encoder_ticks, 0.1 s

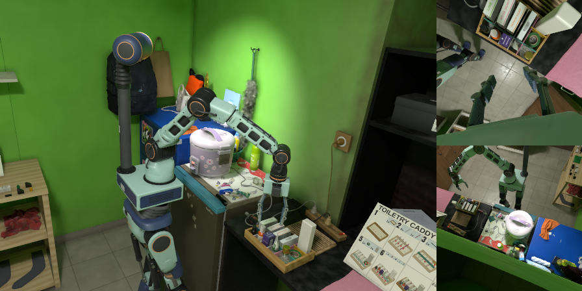R joints 81 38 29 89 -21 59 -90, 297 -472 170, -1 0 -100, 70 -72 0, 75. Torso joints 442. Base. Camera -550 -1229 920, 55 75 -38, 82 -56 8
2966,2475,2383,3061,1810,2718,1027,75,442,0,0,2048

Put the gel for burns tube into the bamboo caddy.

done
